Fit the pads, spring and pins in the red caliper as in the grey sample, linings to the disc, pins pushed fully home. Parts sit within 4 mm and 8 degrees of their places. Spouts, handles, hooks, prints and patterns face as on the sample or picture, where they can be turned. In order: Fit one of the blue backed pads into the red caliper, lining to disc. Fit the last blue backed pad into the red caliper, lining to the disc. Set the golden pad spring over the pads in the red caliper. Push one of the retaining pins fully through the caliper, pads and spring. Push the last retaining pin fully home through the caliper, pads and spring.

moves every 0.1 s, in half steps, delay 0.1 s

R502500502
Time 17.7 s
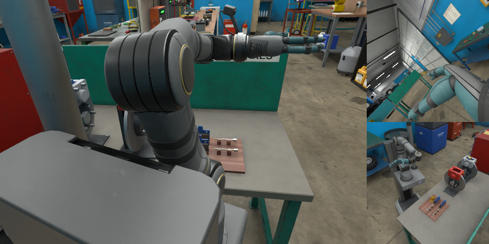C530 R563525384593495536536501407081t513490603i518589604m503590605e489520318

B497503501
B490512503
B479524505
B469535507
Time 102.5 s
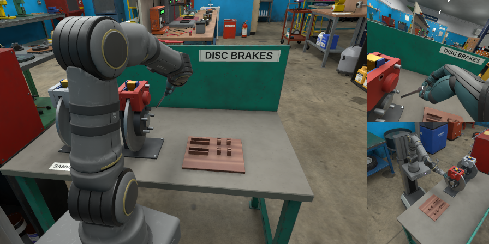C530 R483580448459585532538484591006t512528604i518549606m504543605e464518343

R504498501486508502500
R506496501476514501500
R510496501470520502500
R512494500466524502500
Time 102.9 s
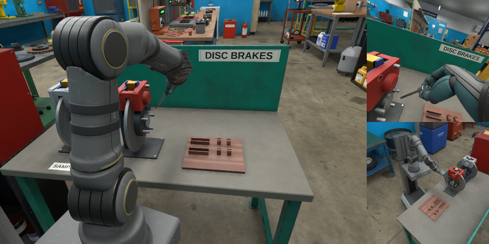C530 R483580448459587528541489591006t512528604i518549606m504543605e463518343

R512494500465528507500
R514494502465530508500
R514494502465530512500
R516494500466530514500
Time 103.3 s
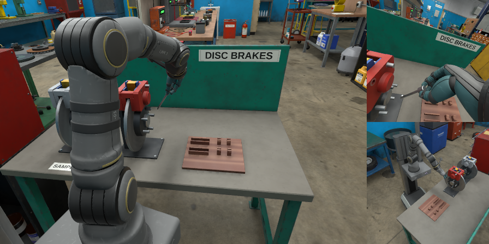C530 R485580448460590517552507585006t512528604i518549606m504543605e463519346

R514496500466530516500
R512496498468528518500t502505499
R512498498470528520500
R510498499471528522500
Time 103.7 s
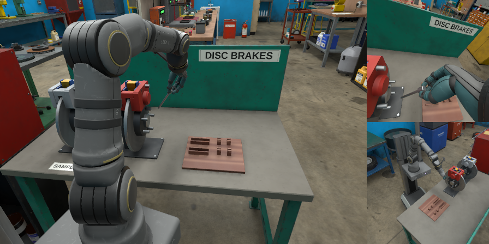C530 R487579448453588507564528571006t512528604i518549606m504543605e463521353

R510498499471528524500
R508498499471526528500
R508500499474524530500
R506502499476524531500
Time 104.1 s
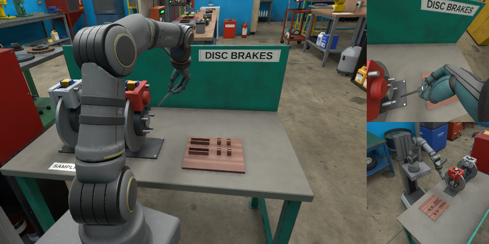C530 R488578447445583502569544557006t512528604i518549606m504543604e464523358

R506504499476522533500
R506504499478520535500
R506506499479518539500e526534543
R506506501481516541500
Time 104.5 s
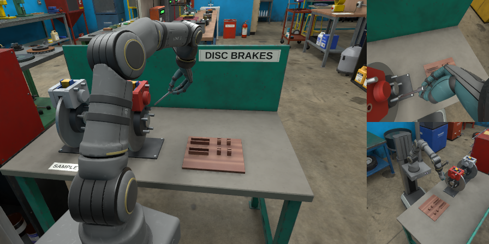C530 R488579447429571499565565541006t512528604i518549606m504543604e468528366

R506506499481514541500
R504506499483512540500
R504508499485512542500
R502508500485512542500
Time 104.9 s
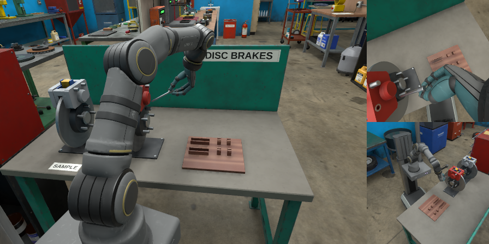C530 R488579447417556499554579530006t512528604i518549606m504543604e472533371

R500510500487510544500
R496510499490510546500
R494512499494508545500
R492510499495508541500
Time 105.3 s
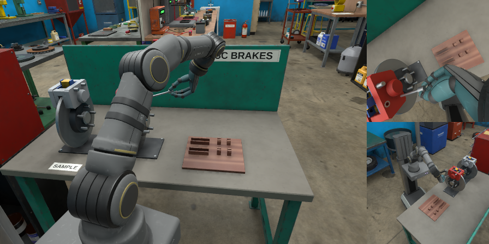C530 R488580447407536501535591521006t512528604i518549606m504543604e478538374

R490510499499506536500
R490508501500506528500
R490506501501504522500
hold
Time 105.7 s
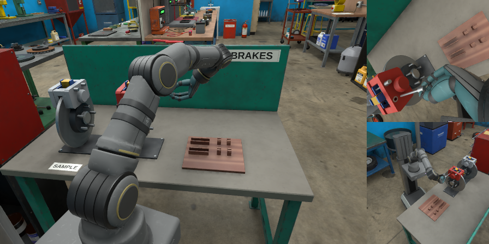C530 R486581447401516504517597518006t513528604i518549606m504543604e481541375

hold
hold
hold
hold
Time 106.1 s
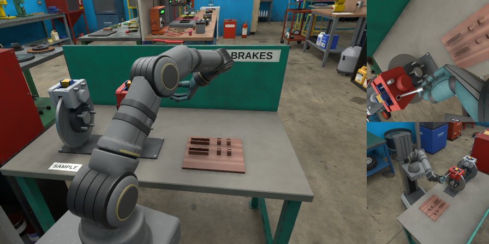C530 R485581448401511505512598518006t513528604i518549606m504543604e482541375

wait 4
R498498498
R494498499
R490498499500498500500
R488500502
R486500502
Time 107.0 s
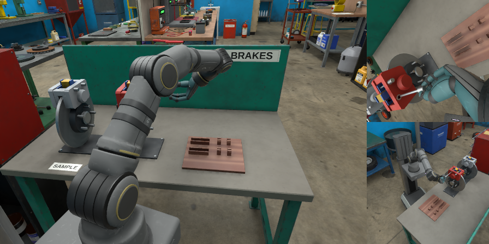C530 R484581448401511505512598518006t513528604i518549606m504543604e482541375

R486500502500498500500
R486498502
R488498502
R490498501
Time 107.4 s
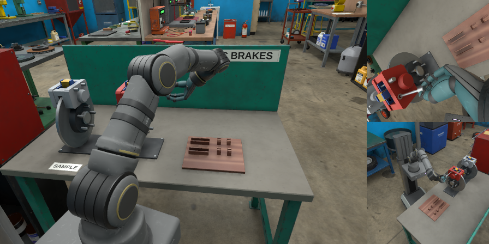C530 R482581448401511504511598518006t513528604i518549606m504543604e481540375

hold
hold
hold
Rt503507498i499493497
R498500500t503511497i499491496m500498499
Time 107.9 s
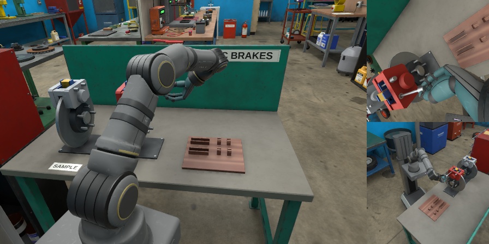C530 R481581448401511504511598518006t513528604i518549606m504543604e480540375

Rt503512496i499490496
R496500501m500498499
hold
R494498501t502512496i499489496m500498499
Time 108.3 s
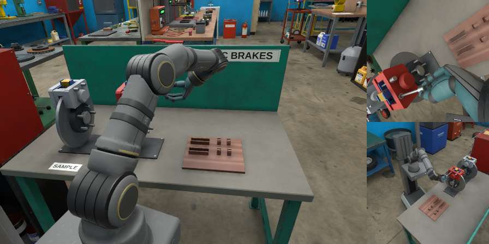C530 R481581448401511504511598518004t513529604i518549605m504542604e480540375

Rt503515495i499487495
R492498501t503517494i499485494m500497499
Rt503520492i500483493m500497498
Rt504522491i500482492m500497498
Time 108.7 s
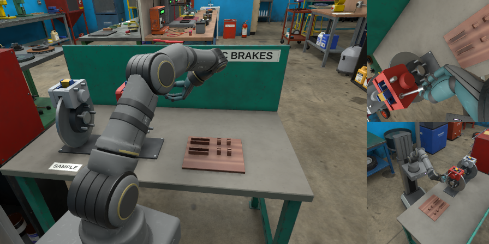C530 R480581448401511504512598518003t513529604i517549605m504540603e480540375

Rt504524489i499480490m500497498
hold
Rt507521491i494480491m500497499
Ri497478490
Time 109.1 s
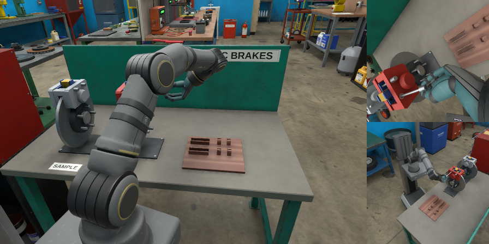C530 R480581448401511504512598518000t510532603i518550605m503539602e480540375

hold
R492500497
R490498497
R484498498
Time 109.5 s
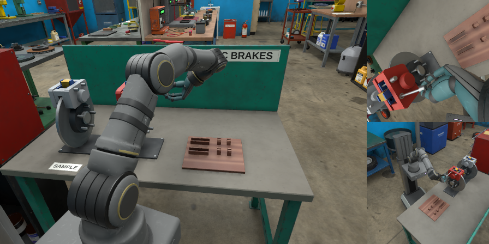C530 R480581448401511504512598518000t510532603i518550606m503538602e480539375

R480498499
R476498501t509522490
R472498502
R468498504
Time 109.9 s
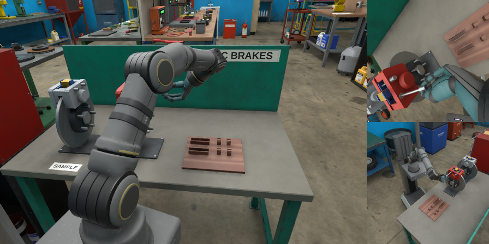C530 R480581448401511504512598518000t510532603i518550606m503538602e479539374

R468498504
R470498504
R468496504
R468496504
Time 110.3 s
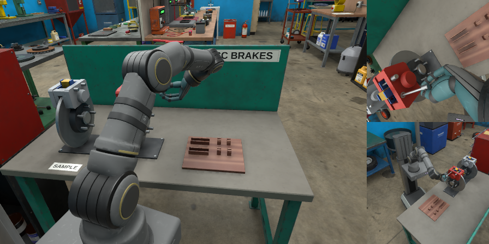C530 R476581448401511504511598518000t512533603i518547605m503538602e477537374

R476498503t508518492i498481491
R486498502t500508497i499493497m500500501
R486500502t500509497i499491497
R486500502t501513494i499489495m501499500
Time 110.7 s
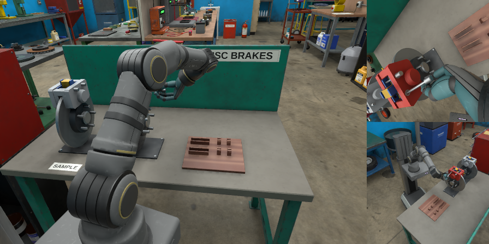C530 R472581449401511504511598518000t514538602i518544604m503537602e476537373

Rt502516493i499486494m501497499
Rt502518491i499484493m501495498
Ri498484492m500495497
Rt502516492i498484493m500496498
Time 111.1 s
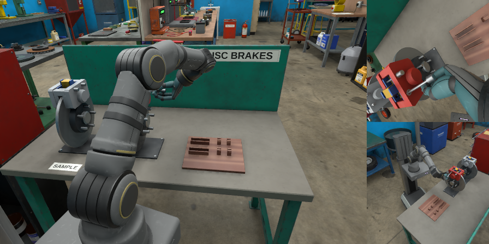C530 R471581449401511504511598518000t514539602i517544605m505537603e475536373

R505498491502498498500t501508495i500490495m499499499
R508496481505496493500t500500499i500496498m499502501
R513494472509494489500t499495501i499500500m499504502
R515492472512492486500i501500500
R517490478516490480500t499496501
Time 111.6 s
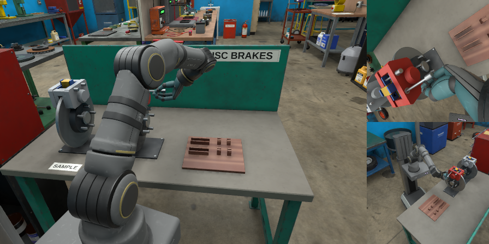C530 R472581447401513502514597521000t513537602i518545605m504538603e475535372

R518488484521486475500
R521486489524484469500t499498500i500499500m500501500
R523484491528480466500t499500500i499498500m500499500
R527482493530480464500t500511496i499491497m500496498
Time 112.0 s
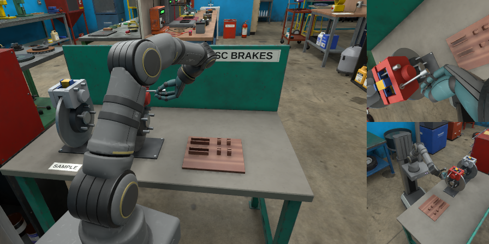C530 R474580444403525498523592531000t513534602i519545605m504541605e473531368

R529480492531480462500t502520491i498485493m500493496
R530480496533480461500t502520490i498485492m501493496
R526480499533478461500t501512494i499491495m501496497
R522484501531478462500t502506496i500495497m501499499
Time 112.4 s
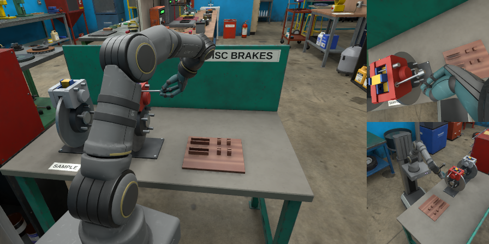C530 R479578442410544494536580548000t511539601i517541604m502539604e471528364

R516486502531478462500t500494500i501506501m499508501
R513488504531480460500t499482502i501514502m499513501
R509488505531480462500t498480503i500517502m499517502
R505488505531480462500t499484503i500513501m500513501
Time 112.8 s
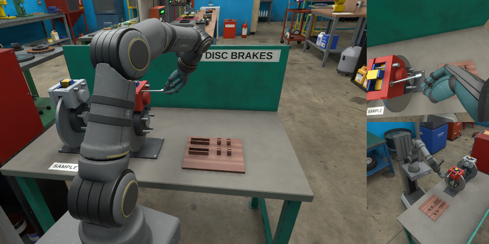C530 R482576443422563493544562565000t512535601i519546605m503545605e469525359

R505490505531478462500i499507500
R505490507533478461500t501498501i499502500
R503492510533480461500i499500500
R503492510531480462500
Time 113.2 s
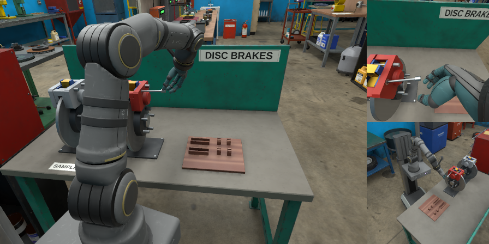C530 R483575444437578497546540579027t511519604i519559606m503558606e466522353

R501494510531480462500t501501500
R501494510531478460500
R502496512531478462500i499499499
R502498512531480462500
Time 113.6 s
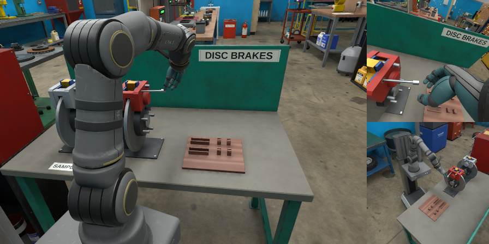C530 R484574446455589506543516589026t512520604i518559606m503558606e464519348

R500500512531480462500
R500500512531482462500
R500500512528482466500
R499500510525484471500
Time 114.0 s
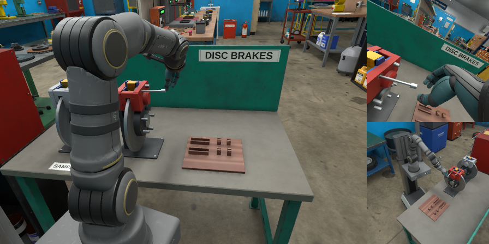C530 R484574448472595517533493594025t512520604i517558605m503558606e463518343

R501502508518488480500
R501500504512494486500
hold
hold
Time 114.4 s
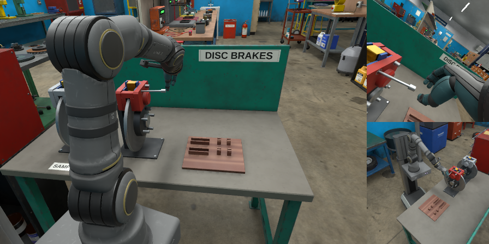C530 R485575450484595526524478594025t512520604i517558605m503558606e462518341

hold
hold
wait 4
R492508503498500502500
R483514506499500504500
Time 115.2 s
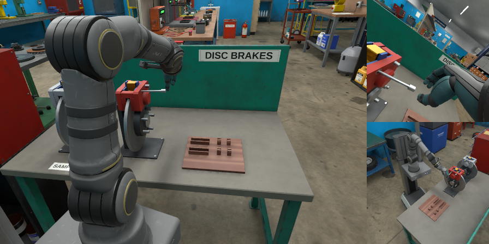C530 R484575450485595528524476594025t512520604i517558605m503558606e462518340

R477522509
R477526509501500504500t500502500i500498500m500497499
R483526508501500504500t500504500i500496500m500494499
R491524505m500495500
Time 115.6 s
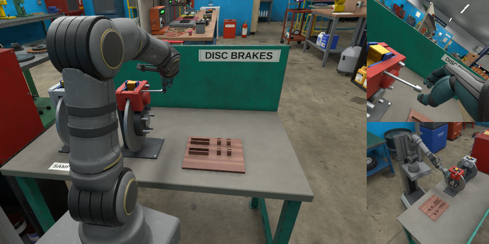C530 R481578451483595527524477594023t512521604i517557605m503557605e462518341

R495516505t500503500i500496500m500496500
Rt500503500i500496500m500496500
Ri500496500m500495500
Rt500503500i500496500m500495500
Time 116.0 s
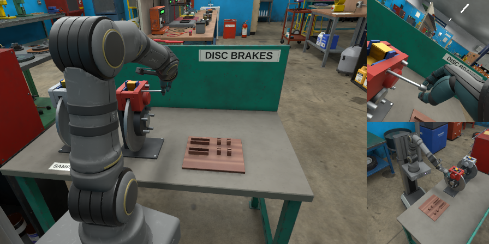C530 R480580452482594527525477594014t512525604i517552605m503551605e462518343

R502500500t500503500i500495500m500495500
Rt500503500i500495500m500495500
Rt500499500i501500500m500495500
Rt500501500i500498499m501500500
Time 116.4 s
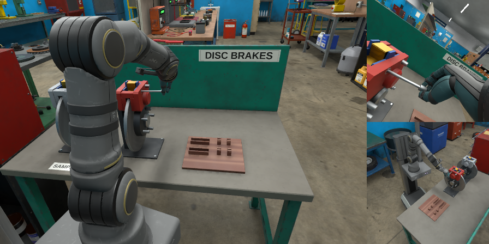C530 R480580452482594527525477594008t512526604i517549606m503545605e462518343

Rt501506498i500496498m500500499
Rt501509498i499493498m500500499
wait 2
R501500496500504500500i500493498
R501500494500510498500
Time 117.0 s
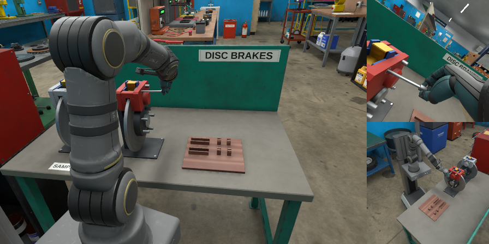C530 R480580451482594527525477594006t512528604i517549606m503544604e462518343

R500500488498516498500
R498496486500520498500
R498496486500520498500
R499496490502516500500
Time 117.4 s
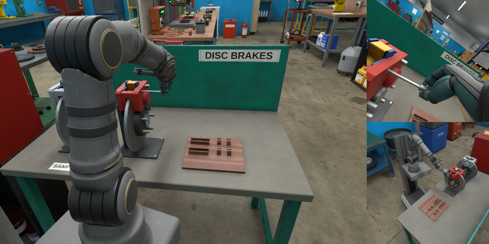C530 R480581450485595528531478593006t513528604i518549606m503544604e462518341

hold
hold
hold
hold
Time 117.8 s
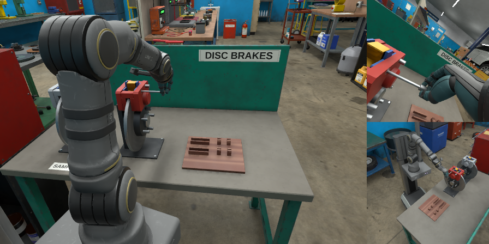C530 R480580449487595530537477590006t512528604i518549606m503544604e461517339

hold
R498500500498502500500t502513496i499489496m500497499
R492498501498506500500t503520492i499484493m501495497
R484500500t504522491i499483492m501495497
R476500501t504522491i498481492m500495498
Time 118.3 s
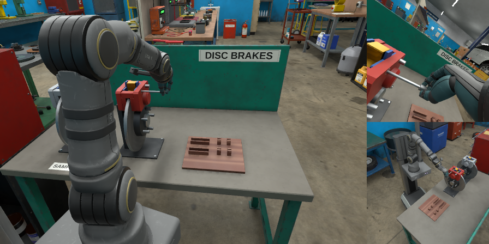C530 R479580449487595529538478590004t512529604i518549606m503542604e461517339

R466502500i496481491
R456502502t505521491m500495498
R450502502t507520491i495480490
R448500505
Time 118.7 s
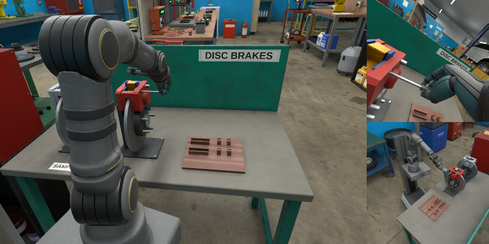C530 R478580449488595529540478589002t510531603i519549606m503542604e461517338

R448500507
R449500509
R451500508
R453500508
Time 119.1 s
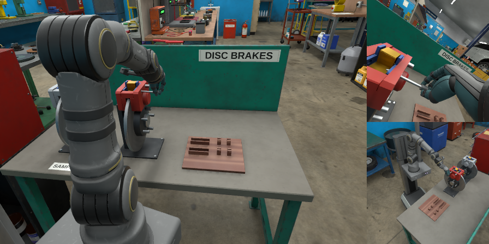C530 R472581449488595529540478589002t511532603i520549606m503542604e460517338

R460500505t508519492i496478490m501494497
hold
R478498503
hold
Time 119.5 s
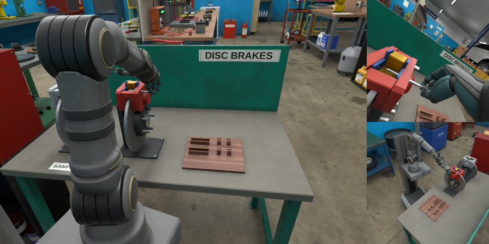C530 R468581450488595529540478589002t511531603i519550606m503542604e460517338

hold
hold
Rt509519491
R480498504
R477498507
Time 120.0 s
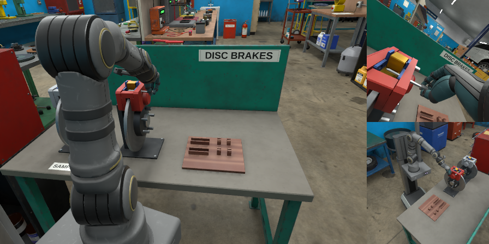C530 R468581450488595529540478589002t511531603i519550606m503542604e460517338

R473498507
R471498508
R470498506
R469498506
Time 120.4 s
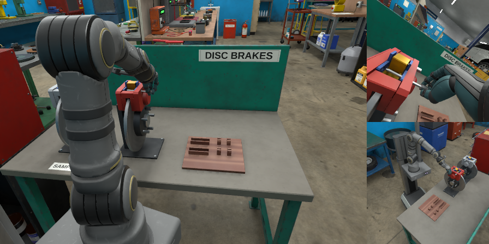C530 R466580450488595529540478589002t511531603i519549606m503542604e459517338

R469498506
R469498506
R469498506t510520492i497477489
R469498506
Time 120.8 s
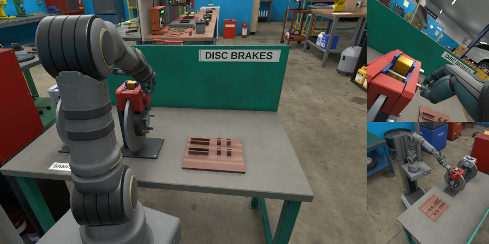C530 R464580451488595529540478589002t511531603i519549606m503542604e459517338

R469498506
R469498506
R469500506t504521491i498481492
R469500506
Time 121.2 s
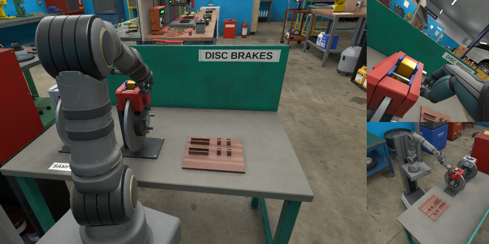C530 R462580451488595529540478589002t512531604i518549606m503542604e459517339

R469500506
R469500506
R467500506
R463500509
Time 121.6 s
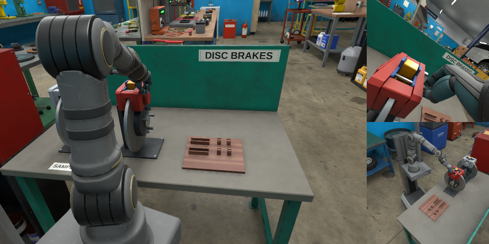C530 R460580451488595529540478589002t510532603i515550606m503543604e459517339

R496500502500500500500
R496500502500498500500
hold
hold
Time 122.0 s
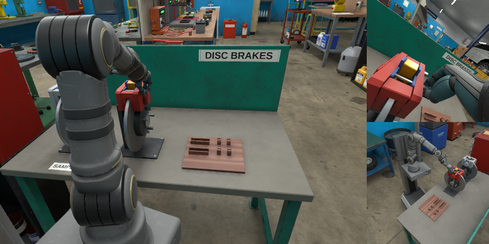C530 R460580451489595529540478589002t510531603i515550606m503543604e459517339

hold
hold
R498500502500498502500t504518493i501482493m501496498
R502500504t502508498i501493498m500498500
R504500503t500499500i500501500m500501500
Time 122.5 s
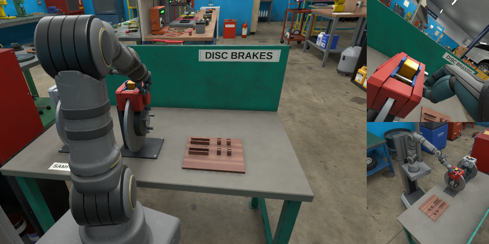C530 R460580451488595529540478589002t510531603i515550606m503542604e459517339

R507498505
R507498505t500499500i499502500m500503500
R509496505t500499499i499502499m500503500
Rt500497499i499505499m500506500
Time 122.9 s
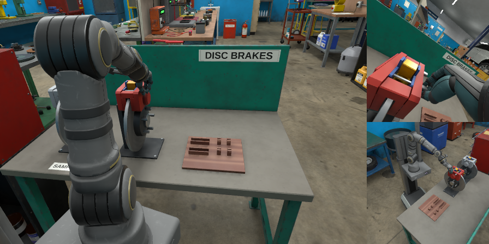C530 R461580452488595529540478589007t510528604i515552606m503543604e459517339

Rt501494500i501506500m500511501
Rt502494500i502504500
Ri502501500
Rt502500501
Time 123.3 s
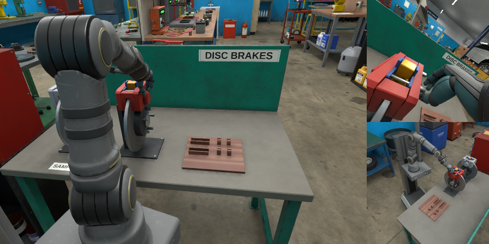C530 R462580452488595529540478589020t511523604i516557606m503553604e459517339

Ri501499500
hold
hold
R514496498
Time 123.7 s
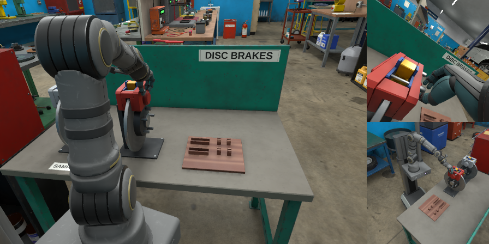C530 R462580452488595529540478589021t513522605i517556606m503555605e459517339

R530490496500498500500t500498500i500502500m500503501
R544480494500492502500t500493500i500507500m500508501
R550472494501484504500t500487499i500513499m500514500
R552464493501474506500t500483500i500517500m500517500
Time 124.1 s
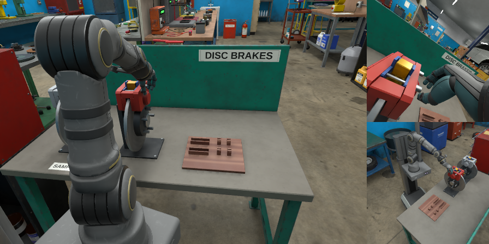C530 R465579451487595529539478590024t513521605i518558606m503558605e459517339

R550456494501464508500t500486500i500514500m500514500
R546450496501458508500t500491500m500508500
R542446499503454508500
R538448499503458508500
